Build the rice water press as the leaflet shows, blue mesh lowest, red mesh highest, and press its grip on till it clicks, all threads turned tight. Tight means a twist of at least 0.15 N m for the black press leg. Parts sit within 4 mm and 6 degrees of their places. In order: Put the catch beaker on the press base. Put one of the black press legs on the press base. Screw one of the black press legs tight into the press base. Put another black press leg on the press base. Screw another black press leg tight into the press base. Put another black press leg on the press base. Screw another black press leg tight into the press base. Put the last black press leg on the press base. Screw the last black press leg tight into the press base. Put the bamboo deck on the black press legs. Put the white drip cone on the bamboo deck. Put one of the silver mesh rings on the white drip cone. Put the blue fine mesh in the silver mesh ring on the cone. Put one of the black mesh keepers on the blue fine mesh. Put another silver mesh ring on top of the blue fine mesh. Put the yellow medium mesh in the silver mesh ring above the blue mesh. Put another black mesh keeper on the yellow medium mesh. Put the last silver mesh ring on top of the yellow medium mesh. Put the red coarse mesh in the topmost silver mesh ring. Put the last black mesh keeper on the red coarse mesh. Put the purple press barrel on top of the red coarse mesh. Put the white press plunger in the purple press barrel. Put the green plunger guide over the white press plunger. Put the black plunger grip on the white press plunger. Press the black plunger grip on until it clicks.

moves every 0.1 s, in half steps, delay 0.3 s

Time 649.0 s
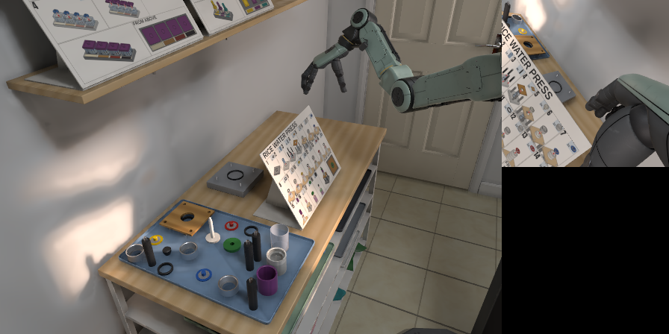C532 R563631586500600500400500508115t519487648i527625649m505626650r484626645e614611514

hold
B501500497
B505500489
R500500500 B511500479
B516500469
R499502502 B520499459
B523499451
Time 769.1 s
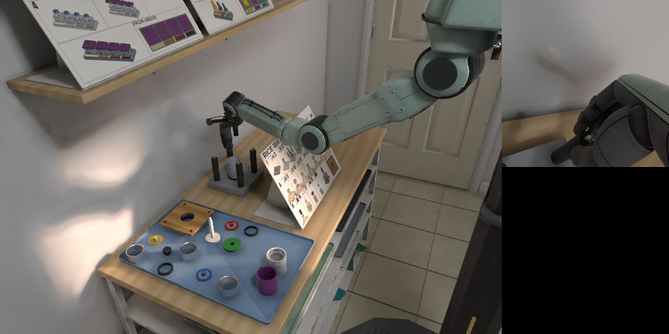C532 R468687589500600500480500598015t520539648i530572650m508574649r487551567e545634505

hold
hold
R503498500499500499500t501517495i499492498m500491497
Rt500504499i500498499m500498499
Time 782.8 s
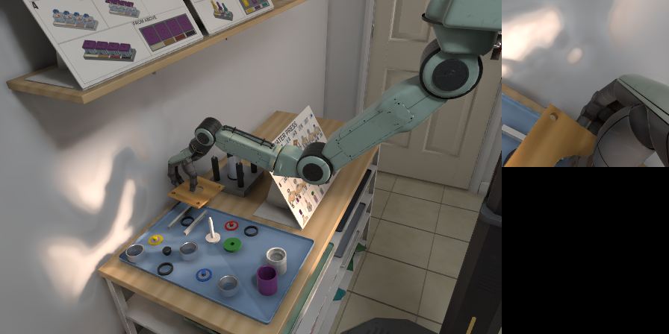C532 R435685526499600500418499557040t519526648i531585650m508585650r487552568e540644479

R542460583500498500500
R541470587500494500500
R541484590499490499500
R539498591499490499500
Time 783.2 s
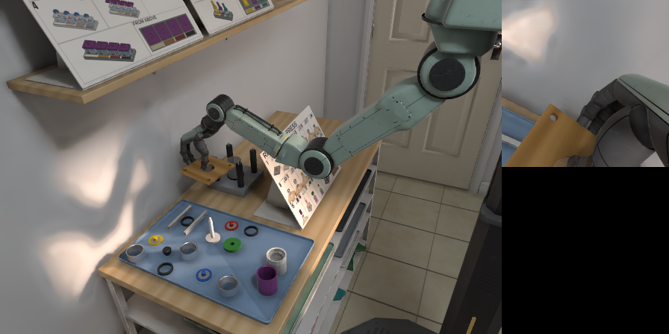C532 R444673541499600500420499559040t519526648i531585650m508585650r487552568e543644486

R542510589501490499500
R545518583501490499500
R542522572500490500500
R533520555500494500500
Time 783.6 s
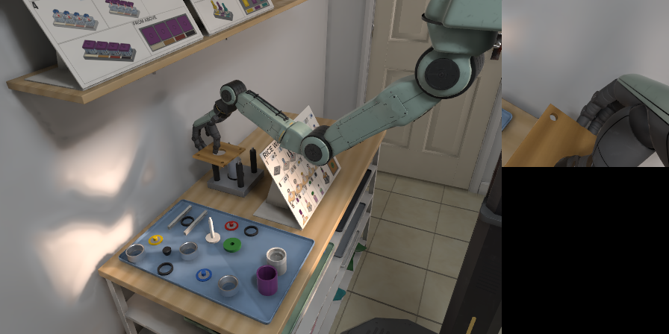C532 R453671561500600500416500554040t519526648i531585650m508585650r487552568e546640498

R523516534500496500500
R510508513
hold
R501498499
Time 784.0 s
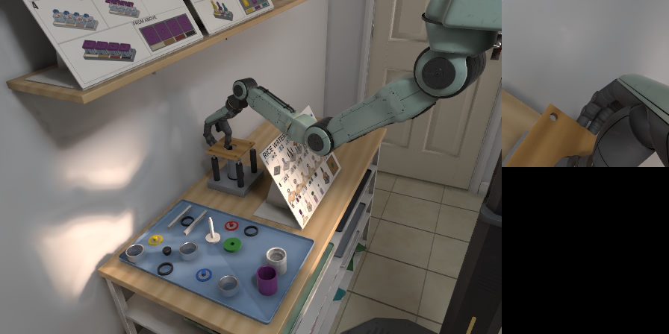C532 R462676575500600500412500548040t519526648i531585650m508585650r487552568e550638506

hold
hold
R501512501
R501524501501500499500
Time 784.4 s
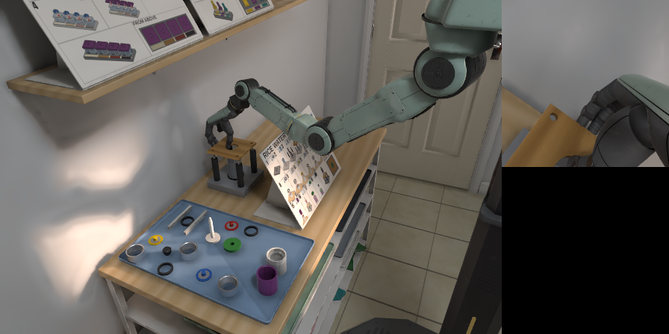C532 R462676576500600500412500547040t519526648i531585650m508585650r487552568e551638507

R500524500
R500516500
R500518500
R499520501
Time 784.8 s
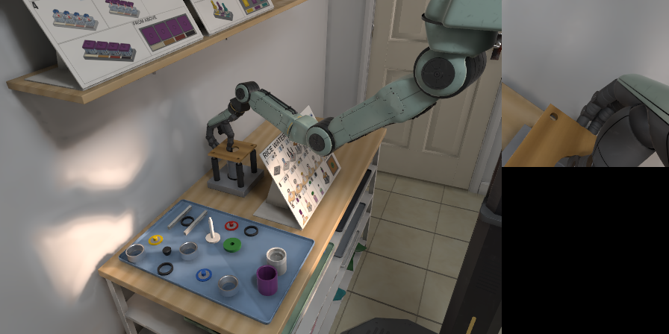C532 R463680577501600500412500547040t519526648i531585650m508585650r487552568e551638507

R499510501
hold
hold
Rt501515497i499494499m500495498
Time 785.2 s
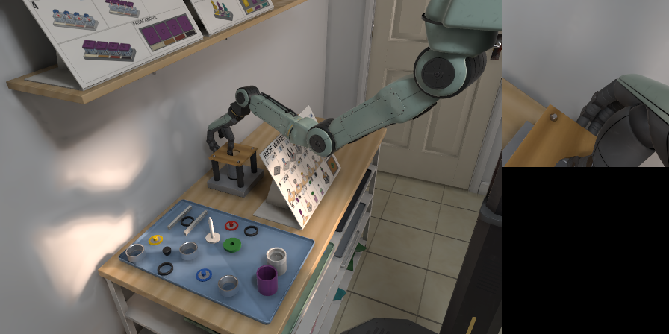C532 R463683577501600500412501547040t519525649i531583650m508584649r487552568e552639507

R499498501t500505500i500498500m500498500
R499496501t500499500i500501500m500501500
R497496500
R499492499i500501500m500501500
R500486500t500500499i500501500m500501500
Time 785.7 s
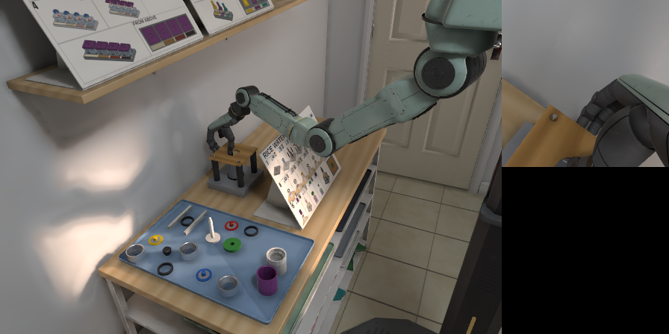C532 R463683577501600500412500548041t519524649i531584650m508584650r487552568e552639507

R500474500t500498500i500503500m500503500
R500464500t500494500i500508500m500508500r500498503
R500464500i500508500m500508500r500497507
R500470500t501497500i500506500m500506500r500497508
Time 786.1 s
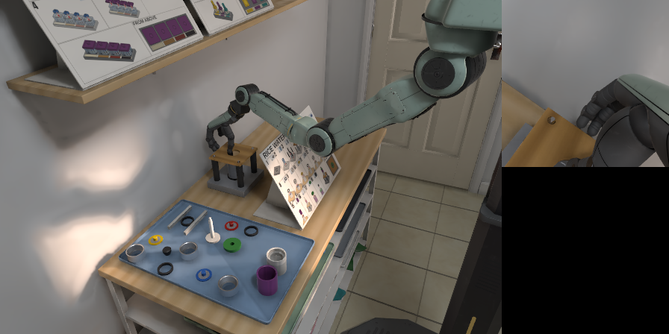C532 R463681577500600500412500548044t519523648i531585650m508586650r487552568e552638507

R500484500r500498507
R500494500r500499505
hold
Rr500500502
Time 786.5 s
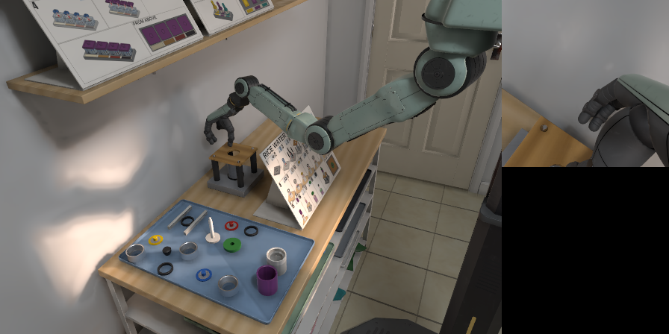C532 R462673577500600501412500548057t519517649i531594650m508594650r487549575e551637508

R501500496t500499500i500502500m500502500
R507496473500504500500t500495500i500505500m500505500
R511494443500506500500t500492500i500509500m500508500
R514494419500506500500t500492500i500508500m500508500
R518496404500506500500
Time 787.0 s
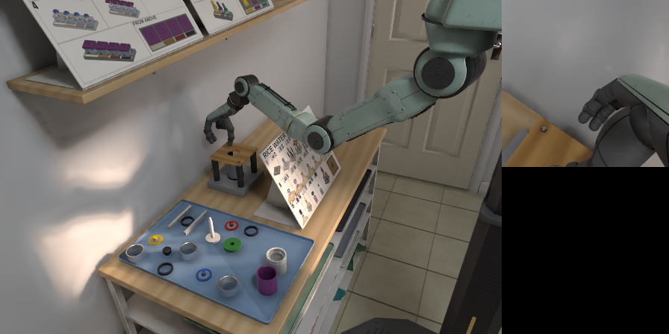C532 R463673576501600500412500548058t519517648i531594650m508595650r487548579e551637507

R521498398499506499500
R521502398499504499500
R521504398499504499500
R524506398
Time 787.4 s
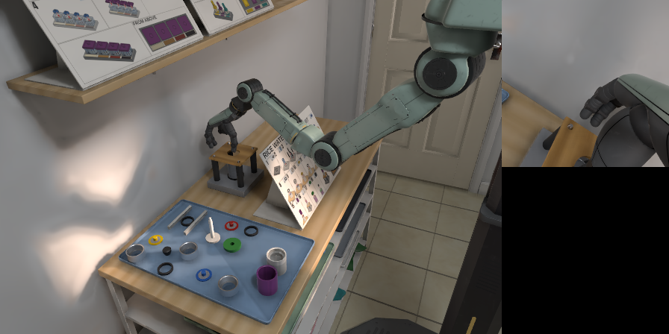C532 R466672560500600501414499552075t519509649i531604650m508604650r487548579e555648497

R524508398
R526510399499500499500
R528512399499502499500
R528514399
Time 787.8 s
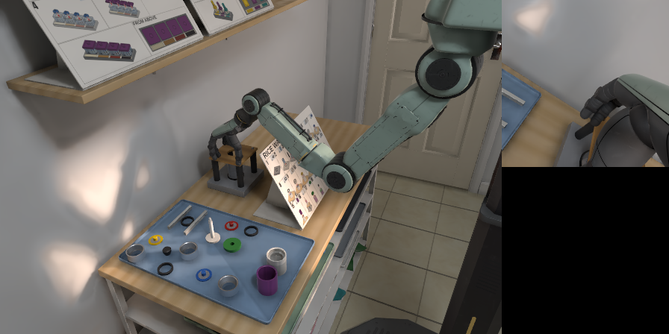C532 R471672538500600501416499555076t519508648i531604650m508604650r487548579e561657483

R530516401
R531518402499502499500
R534522402499504499500
R537522405499504499500
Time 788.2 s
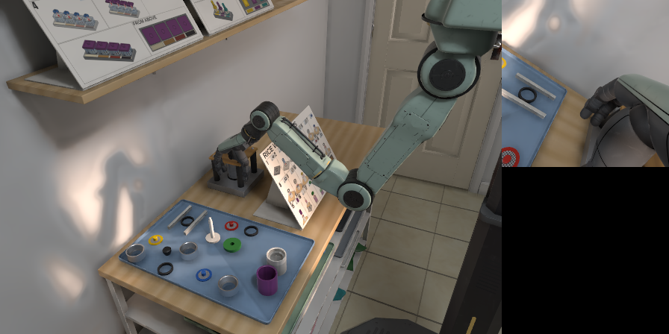C532 R478675516500600501417499556076t519508648i531604650m508604650r487548579e570664470

R538522406497506500500
R541522406497508500500
R543524407499510499500
R544526409499514499500
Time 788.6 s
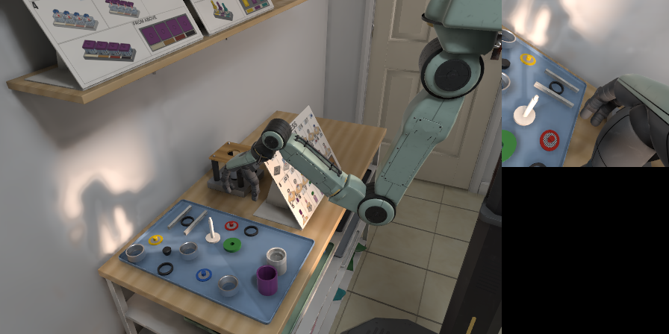C532 R485679494500600501418499558076t519508648i531604650m508604650r487548579e582669460

R545526410499518499500
R546528413499520499500
R546528416499522499500
R544530423497522497500
